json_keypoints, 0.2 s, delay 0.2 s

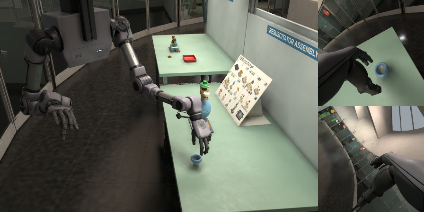R 450 -343 342, 69 -31 -65, 71 12 69, 96, tips 15 -12 123, 26 105 124, 5 106 125, -16 106 122, -40 102 103. L 644 213 92, -1 0 -100, -94 35 1, 74, tips 15 -2 124, 25 -91 126, 5 -91 125, -11 -40 66, -27 -38 59. Base. Camera 1363 -716 916, -65 61 -45, 69 72 -2
{"right": {"points": [367.2, -306.2, 420.9, 408.8, -350.5, 302.2, 491.2, -336.4, 382.6], "thumb": [15.0, -12.1, 123.1], "index": [25.9, 105.4, 124.4], "middle": [5.0, 106.3, 125.3], "ring": [-16.1, 106.2, 121.7], "little": [-39.7, 102.0, 103.2]}, "left": {"points": [644.7, 212.6, 211.7, 599.7, 229.3, 92.0, 688.2, 196.6, 91.4], "thumb": [14.8, -1.9, 124.1], "index": [24.5, -91.3, 125.6], "middle": [5.0, -91.3, 125.1], "ring": [-11.3, -40.1, 65.8], "little": [-27.1, -37.9, 59.4]}, "base": [0.0, 0.0, 0.000]}

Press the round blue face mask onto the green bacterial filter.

{"right": {"points": [367.1, -306.2, 420.8, 408.7, -350.4, 302.1, 491.2, -336.2, 382.4]}, "left": {"points": [657.2, 194.2, 194.4, 614.6, 214.6, 74.5, 700.3, 175.1, 74.4], "thumb": [15.0, -1.8, 124.0], "index": [24.5, -90.8, 125.6], "middle": [5.0, -92.1, 125.0], "ring": [-11.6, -40.1, 65.2], "little": [-27.4, -37.8, 59.4]}, "base": [0.0, 0.1, 0.000]}
